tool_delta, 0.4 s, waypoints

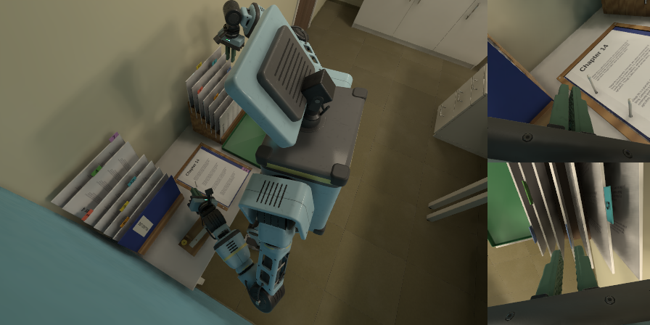R -18 759 981, -3 100 0, -87 -3 49, 17. L -161 1006 401, -50 44 75, 80 57 19, 4. Base. Camera 1126, 5 87 48, 100 -6 0

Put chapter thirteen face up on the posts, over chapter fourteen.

R498500511500499499500 L499501500500500500503 B500500500
